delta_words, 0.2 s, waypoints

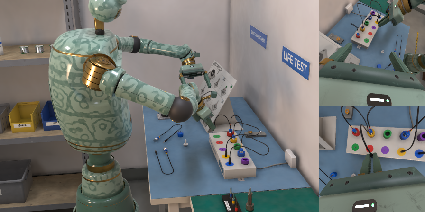R 199 758 1716, 49 85 19, 37 -1 -93, 9. L 158 649 1952, 25 63 -73, -95 0 -33, 110. Base. Camera 898, -2 35 93, 100 4 0

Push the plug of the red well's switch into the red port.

R right 14 down 23 away 18 tipaway 3 cw 6 tipright 10 close 8 L right 0 B500500500
